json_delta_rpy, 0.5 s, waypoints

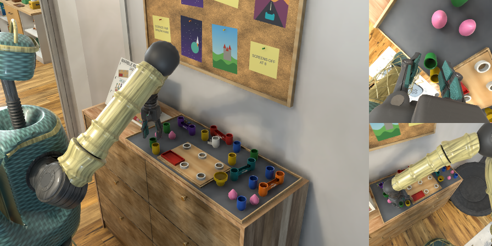R 661 77 87, 0 0 -100, 53 -85 0, 55. Base. Camera -244 -1204 1026, 57 66 -49, 75 -67 -3

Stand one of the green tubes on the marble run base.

{"arm": {"position": {"x": -1.0, "y": -0.5, "z": -3.9}, "rotation": {"roll": 0.1, "pitch": 0.2, "yaw": 12.9}}}
